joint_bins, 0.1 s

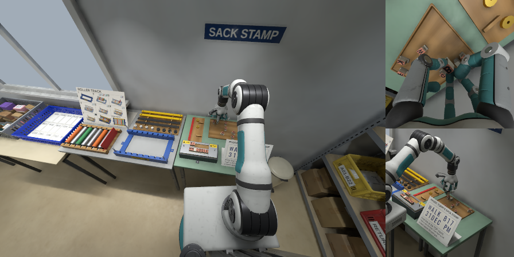R joints 4 51 76 0 53 17, 704 -43 104, 0 0 -100, 94 -35 0, 16, tips 0 -23 146, 26 -9 109, 6 11 146, -8 11 146, -26 -8 108. Torso joints 731. Base. Camera 19 184 851, 62 -2 -78, -3 -100 0

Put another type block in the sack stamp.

123 117 142 129 128 129 1 128 128 128 128 128 128 128 128 128 128 128 128 128 128 128 128 128 128 128
